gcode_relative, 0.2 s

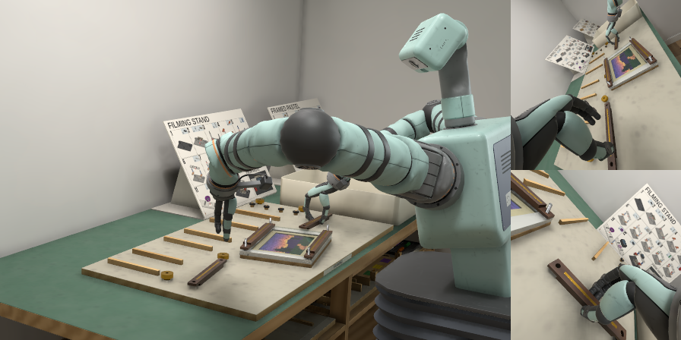R 505 -253 28, 0 0 -100, 100 1 0, 18, tips 13 22 105, 18 53 105, 3 52 106. L 456 290 131, 0 0 -100, -64 76 0, 41, tips 13 -12 104, 18 -66 105, 3 -66 105. Base. Camera -305 1499 560, 49 -85 -20, -86 -50 4

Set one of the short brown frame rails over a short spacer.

T1 G91 G1 X0.0 Y0.0 Z0.0 A0.0 B0.0 C0.0 S14.5
T1 M100 (thumb) 0.0 2.8 -2.0
T1 M100 (index) 0.0 -2.3 -0.8
T1 M100 (middle) 0.0 -0.5 -0.7
T2 G91 G1 X0.0 Y0.0 Z0.0 A0.0 B0.0 C0.0 S40.9
